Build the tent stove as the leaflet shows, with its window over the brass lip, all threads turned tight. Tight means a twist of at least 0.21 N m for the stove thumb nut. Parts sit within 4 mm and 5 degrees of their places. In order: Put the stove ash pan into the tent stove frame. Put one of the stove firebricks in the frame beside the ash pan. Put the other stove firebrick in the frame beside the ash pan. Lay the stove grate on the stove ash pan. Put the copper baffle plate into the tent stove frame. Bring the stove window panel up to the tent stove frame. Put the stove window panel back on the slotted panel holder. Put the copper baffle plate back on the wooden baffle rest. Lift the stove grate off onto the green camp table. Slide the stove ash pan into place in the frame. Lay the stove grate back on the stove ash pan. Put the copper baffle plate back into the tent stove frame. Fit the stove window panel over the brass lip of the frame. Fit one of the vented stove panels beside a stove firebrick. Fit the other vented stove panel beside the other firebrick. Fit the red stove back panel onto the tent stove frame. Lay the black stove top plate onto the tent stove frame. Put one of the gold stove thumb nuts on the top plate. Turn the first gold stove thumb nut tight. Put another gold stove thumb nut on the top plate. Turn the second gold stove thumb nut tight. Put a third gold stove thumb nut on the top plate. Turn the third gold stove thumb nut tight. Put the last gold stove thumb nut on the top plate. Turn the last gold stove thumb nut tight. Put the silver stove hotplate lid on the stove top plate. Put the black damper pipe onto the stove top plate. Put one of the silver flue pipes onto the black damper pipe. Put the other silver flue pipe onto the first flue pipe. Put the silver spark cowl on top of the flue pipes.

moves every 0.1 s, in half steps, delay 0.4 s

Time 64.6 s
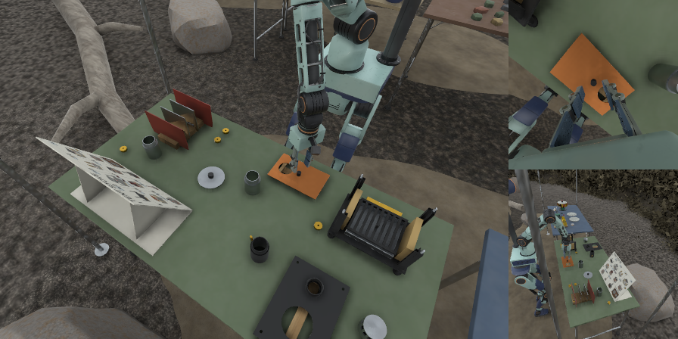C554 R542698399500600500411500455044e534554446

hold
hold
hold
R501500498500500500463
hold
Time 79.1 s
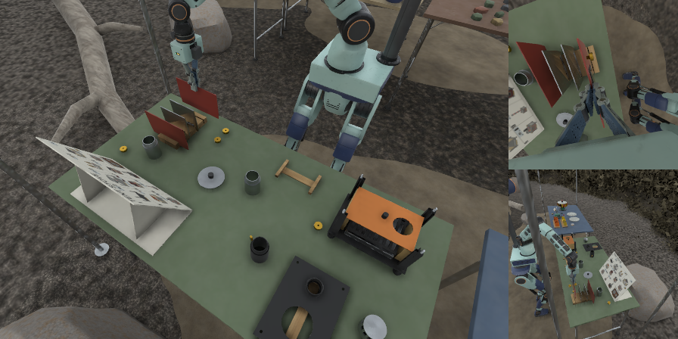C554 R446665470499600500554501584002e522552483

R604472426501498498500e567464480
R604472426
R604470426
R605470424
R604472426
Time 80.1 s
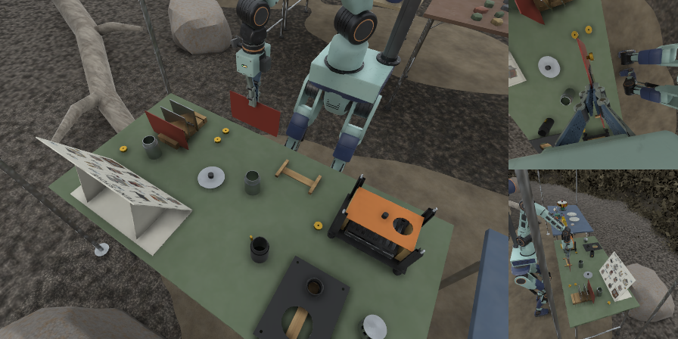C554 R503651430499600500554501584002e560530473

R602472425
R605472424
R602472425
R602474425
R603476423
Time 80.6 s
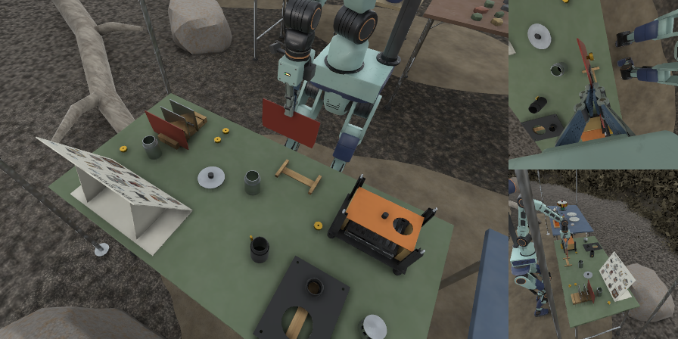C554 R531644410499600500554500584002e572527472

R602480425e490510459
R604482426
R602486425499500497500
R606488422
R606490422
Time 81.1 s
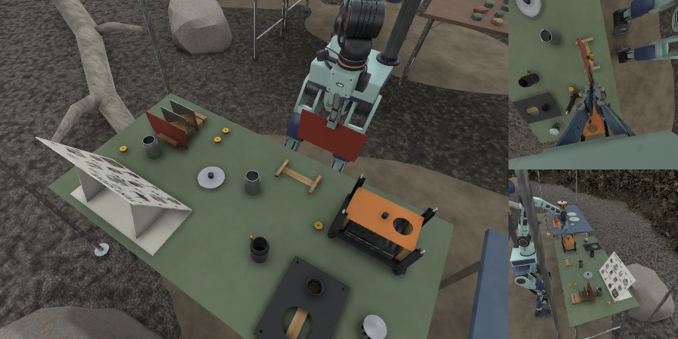C554 R560637389499600500554500584002e575528466

R604488426
R597492431498500499500
R579512444
R552534461e507532452
R524538481
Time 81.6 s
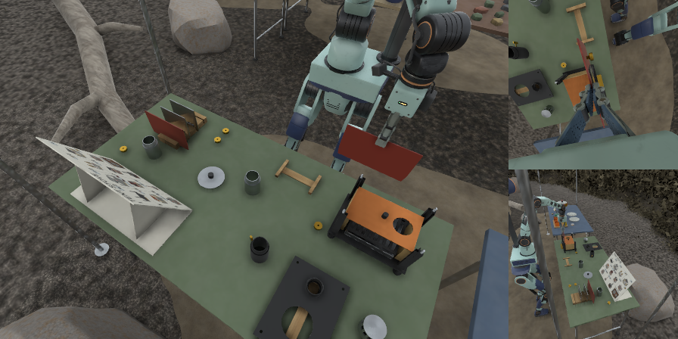C554 R588634369500600501554499584002e575533449

R507532495
R499516502
hold
hold
hold
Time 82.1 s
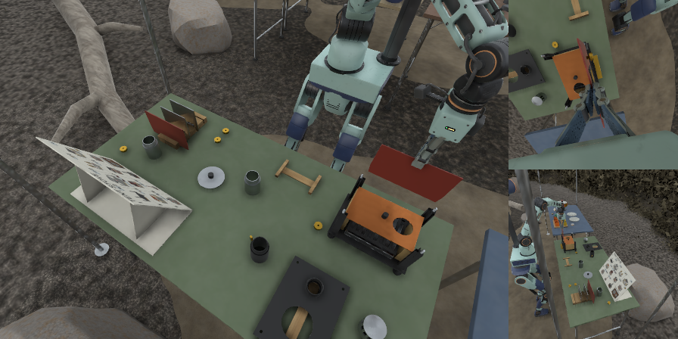C554 R607639356500600500554500584002e578542434

hold
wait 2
R500504500
R500510500499500502500
R500518500
R500520500
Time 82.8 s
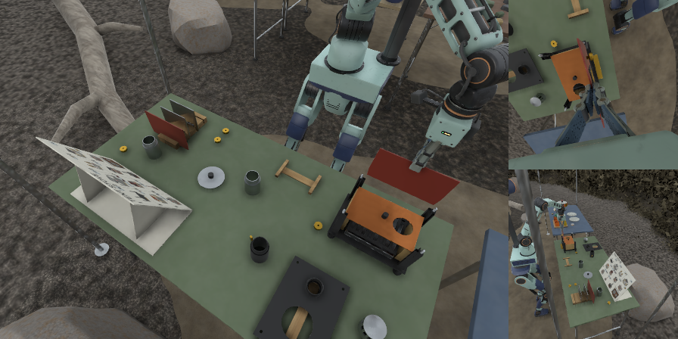C554 R607642356500600500554500584002e578542434

R500524500
R499524502
R501528503
R500534500
R500550500
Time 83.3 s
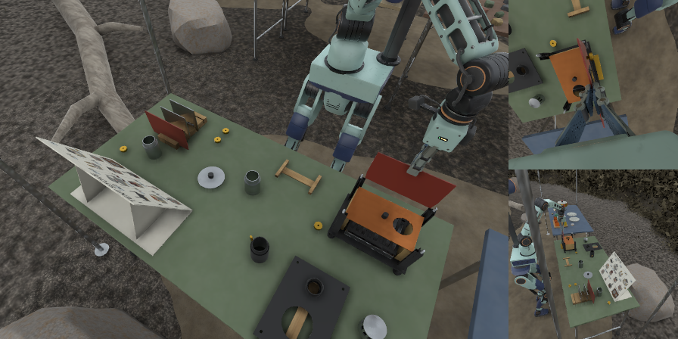C554 R607646356500600499554501584002e578543432

R500566500
R500574500e496528469
R500572500e494530468
R499564502
R499550502
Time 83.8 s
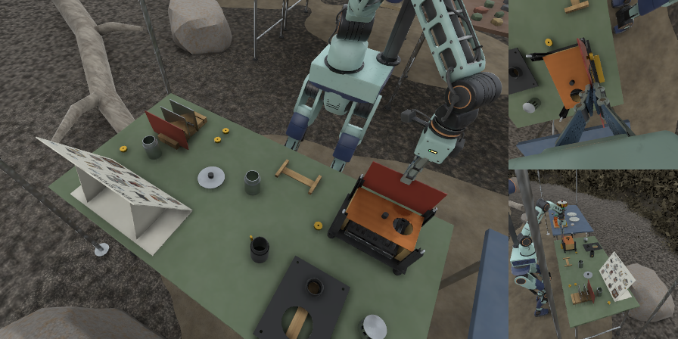C554 R607658356500600500554501584002e579546429

R500540500
R500548500
R500548500
hold
hold
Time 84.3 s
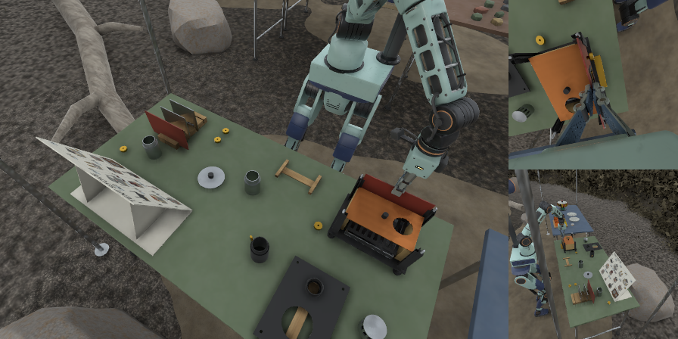C554 R606672356499600498554502584003e578552422

hold
R501486494500500500500
hold
R501468494499500502500
hold
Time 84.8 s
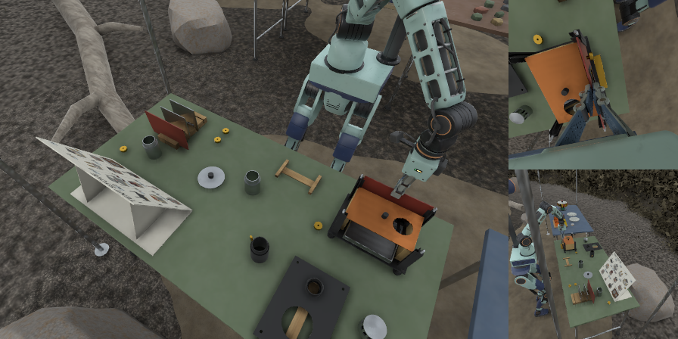C554 R607676355499600499554501584003e579554421

R501478494
hold
hold
hold
R500490496
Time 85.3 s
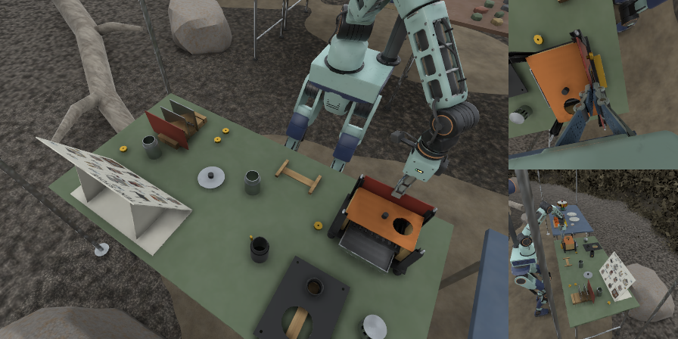C554 R607674355499600500554501584003e579553421

R500478496
R500460496
R500446496
R500438496
R499438497
R500436500
R500438500
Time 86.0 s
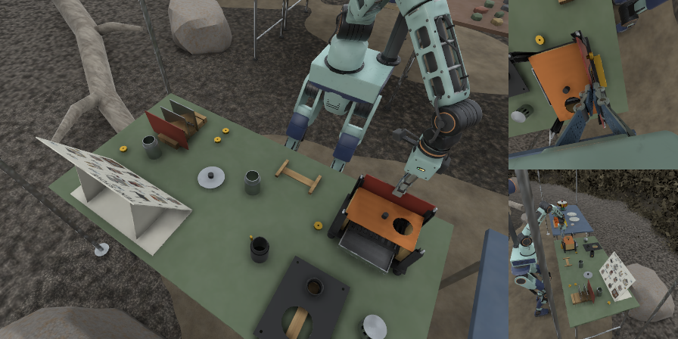C554 R607671355499600500554501584003e579552423

R500440500
R500442500e498486517
R502442501e496486516
R500442500
R499444502
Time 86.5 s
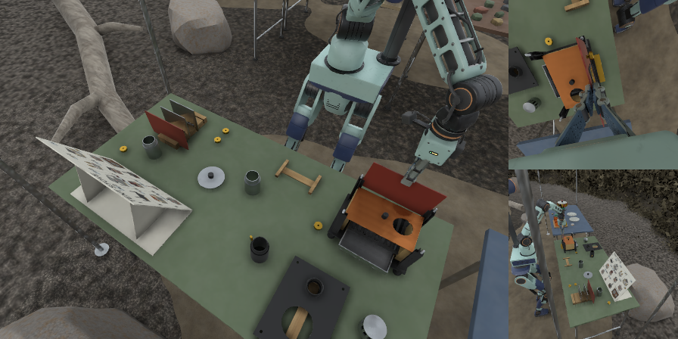C554 R607655355499600499554501584003e579546429

R493446505
R484450514
R464464526
R443480540
R423496557
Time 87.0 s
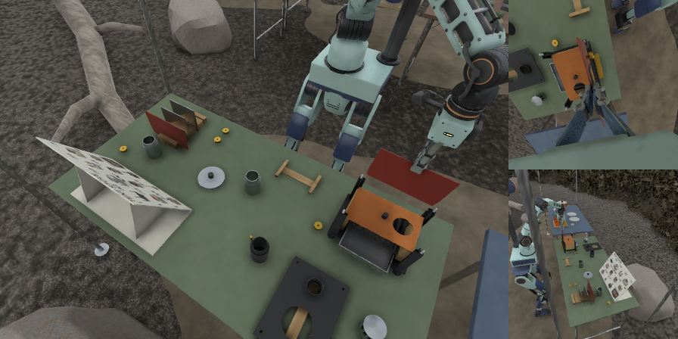C554 R607641355499600499554502584002e579542434

R408504569
R398508575
R395508576
R395508576
R395510576
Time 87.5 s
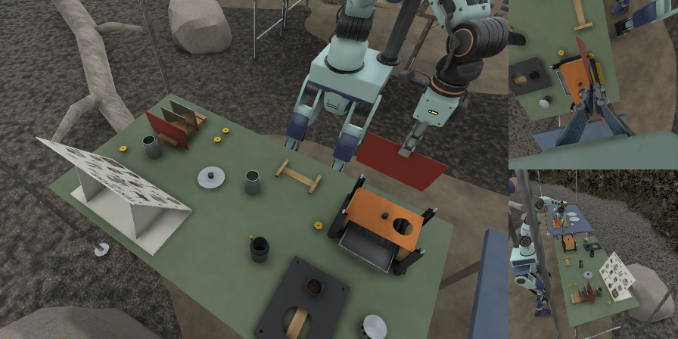C554 R595634364499600498554502584002e576535446

R398512575
R395516576
R398516575
R395518576
R396520574
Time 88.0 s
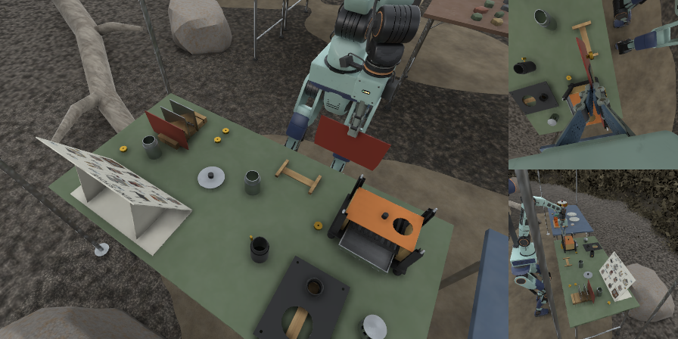C554 R567637384500600498554502584002e575528463

R398522575500500500500
R396520574
R398518575e465506511
R396520574
R396520574
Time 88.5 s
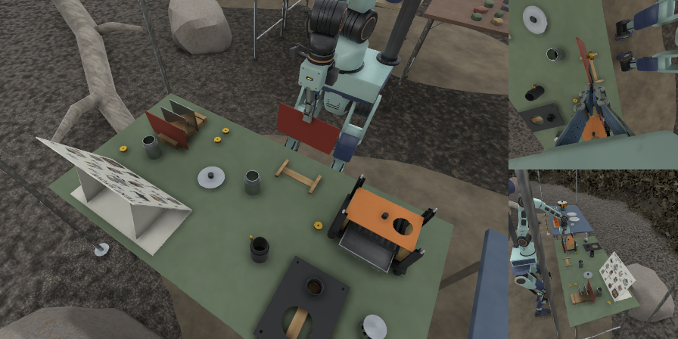C554 R538642404499600499554501584002e574527471

R396520574
R396520574
R396520574499500502500
R396520574
R396520574
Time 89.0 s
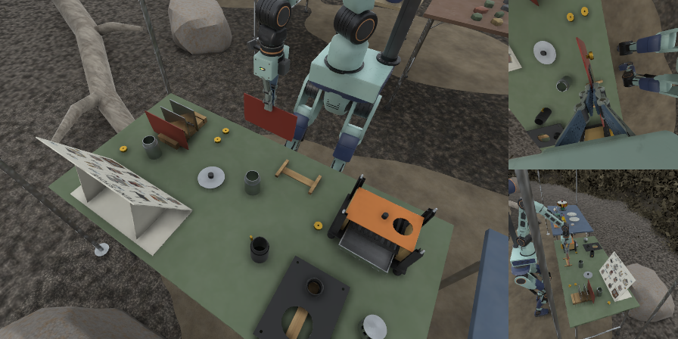C554 R510649425500600499554501584002e564529473

R394520573
R394520573e430536522
R396520574
R396520574
R396520574
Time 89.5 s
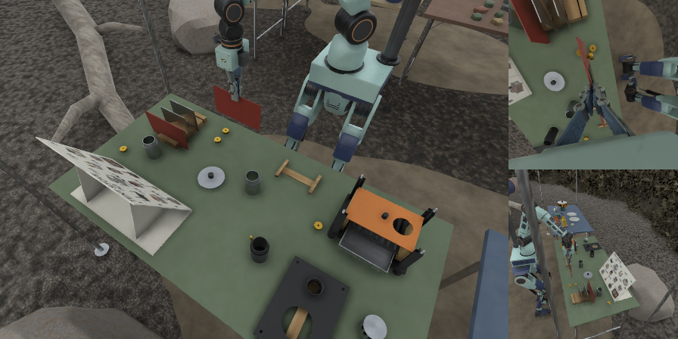C554 R482655445500600499554501584002e547535475

R397520573
R403520569
R422528554
R444540538
R469540520
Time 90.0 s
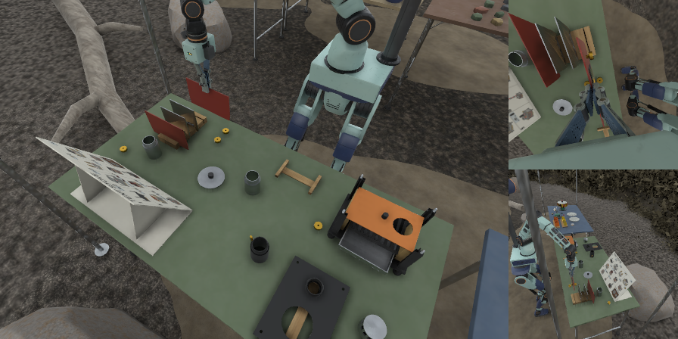C554 R453661465500600499554500584002e527547481

R487532507499502502500
R498514499
R501502498
hold
hold
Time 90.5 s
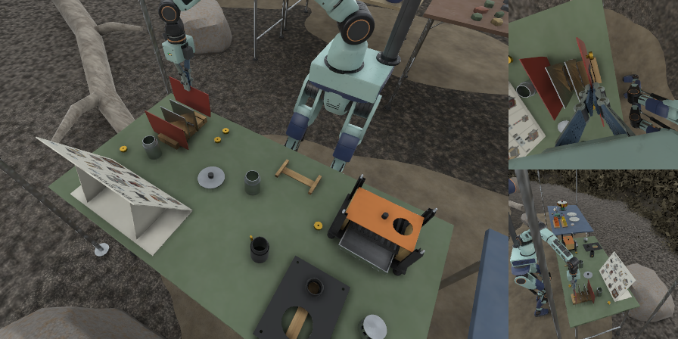C554 R435671479500600499554500584002e513562486

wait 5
R502496501
hold
hold
hold
R501508503498498499500
R503518504497498496500e488516514
R502524505497500496500
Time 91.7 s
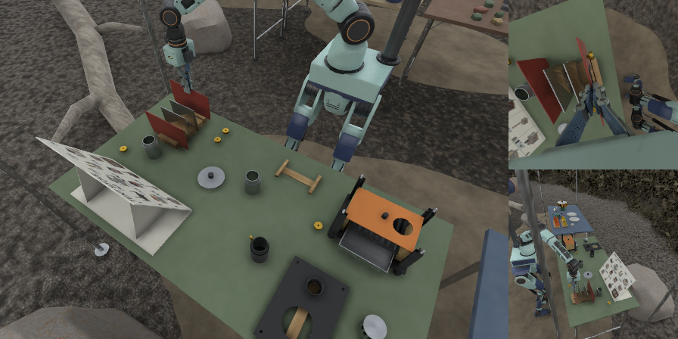C554 R434673479500600499554501584002e513563486

R499518502497500496500
R501510503
hold
hold
hold
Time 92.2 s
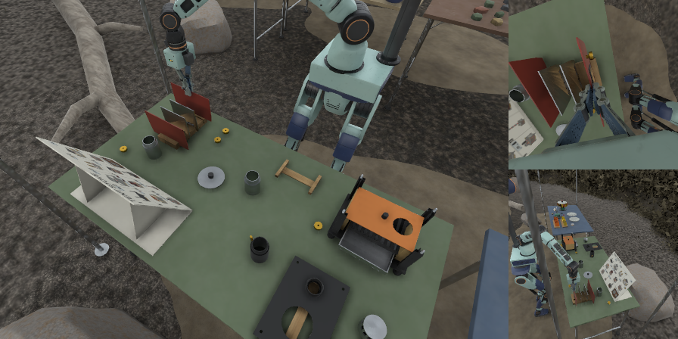C554 R434677479502600497554501584002e511566488

R500502500
R500504500
R502504501
R502502501
hold
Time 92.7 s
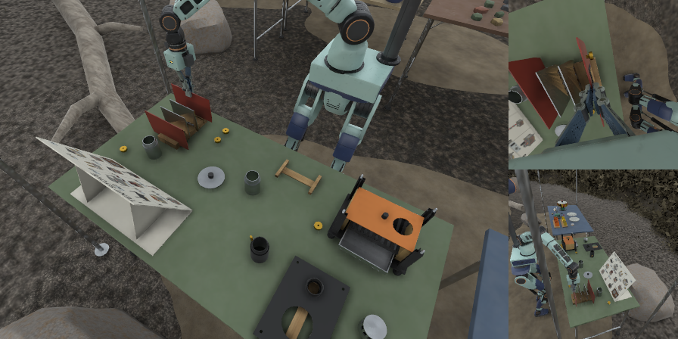C554 R434678480503600497554501584002e510567488

R500500500
hold
R499500497
hold
R499500497
hold
R500502500
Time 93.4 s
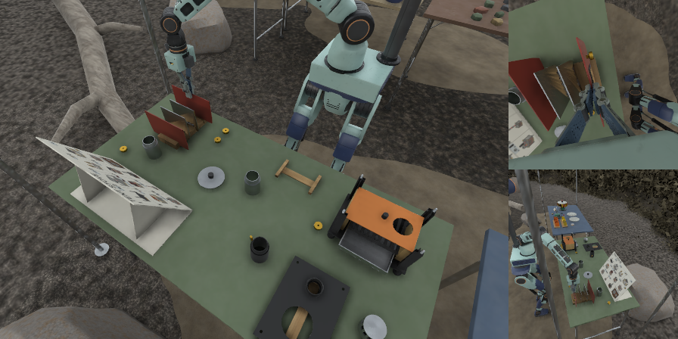C554 R435680480503600497554501584002e510568488

R501504503
R501506503
hold
hold
hold
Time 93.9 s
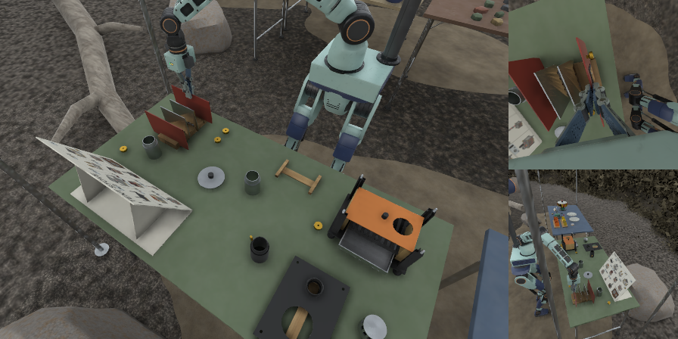C554 R434680479502600498554501584002e509568488

R500500500
R500494500
R500488500
R500484500
hold
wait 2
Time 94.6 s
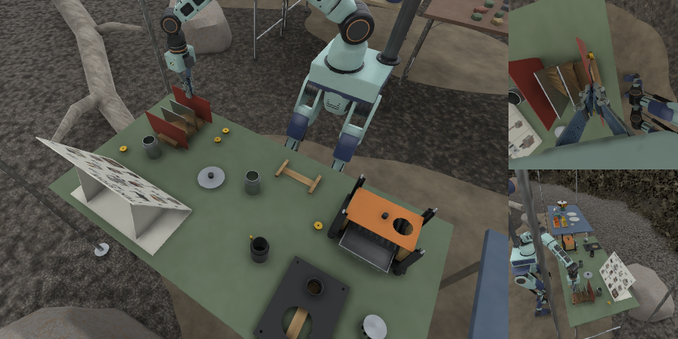C554 R435680480503600497554501584002e510568488

hold
hold
hold
R499498497499502502500
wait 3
R500500500500498500500
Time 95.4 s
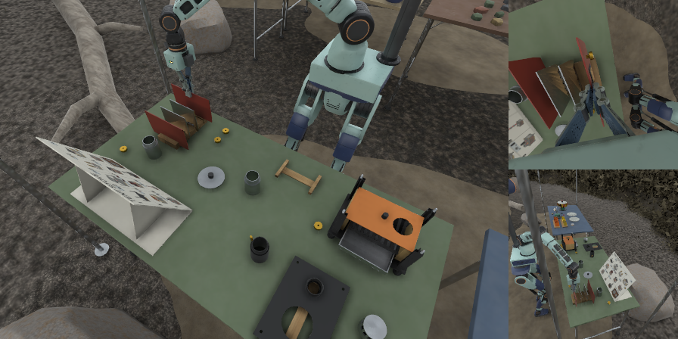C554 R435678479503600497554501584002e510567488

R500504500
R502506501500498500500
R503504504
hold
R500500500
R499500497
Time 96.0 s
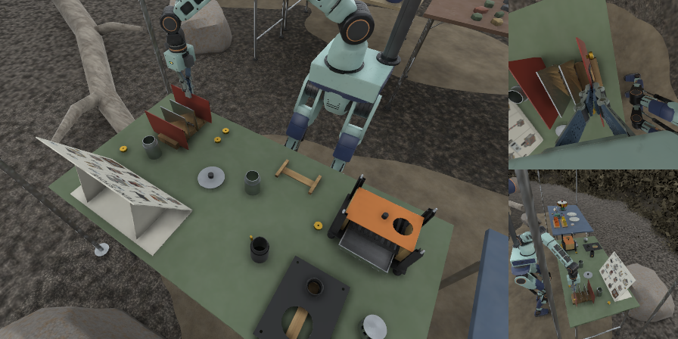C554 R434679479502600497554502584002e510568488

R497500496
hold
R499500497
hold
R500502500
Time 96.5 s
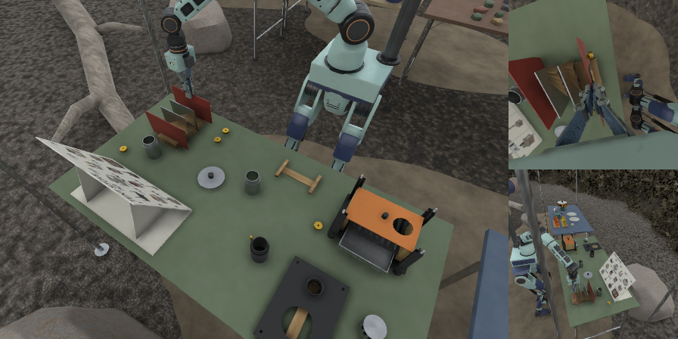C554 R434680479502600497553502585002e510568488

R502504501
R502506501
R500508500
hold
hold
